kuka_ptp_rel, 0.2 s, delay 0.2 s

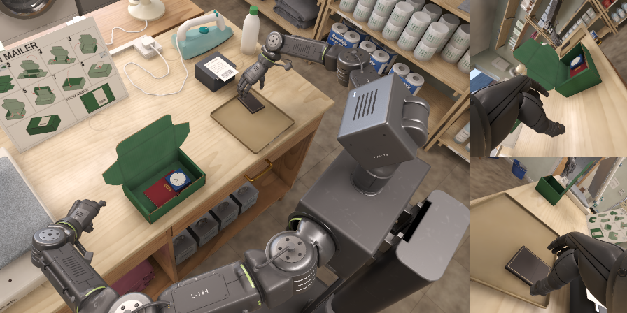R joints 77 50 -94 53 131 -68 -89, 573 -347 923, 0 0 -100, 21 98 0, 73, tips 13 -4 104, 18 82 105, 4 82 106, -11 82 102, -23 81 89. L joints 74 66 -90 69 148 -58 -96, 555 360 978, 22 -26 -94, -30 90 -31, 40, tips 12 -3 105, 13 -75 105, 5 -37 62, -8 -34 55, -18 -33 50. Torso joints 777. Base. Camera 49 502 1945, 31 -47 -83, -76 -65 9

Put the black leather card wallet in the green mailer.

R: GRIP(72.8)
L: GRIP(40.1)
